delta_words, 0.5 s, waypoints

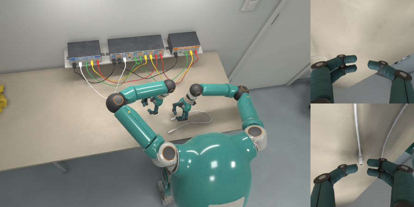R 258 1312 577, -33 89 -31, 46 -13 -88, 18, tips 0 -18 129, 12 18 130, -12 17 130. L 71 1243 592, -43 89 -14, 54 13 -83, 22, tips 0 20 129, 12 -19 131, -12 -19 130. Base. Camera 1347, 9 89 45, 100 -10 0

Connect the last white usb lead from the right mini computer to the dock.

R right 1 down 34 away 1 tipaway 0 close 1t500500501i500499501m500499501 L close 1t500500500i500500500m500499500 B500500500
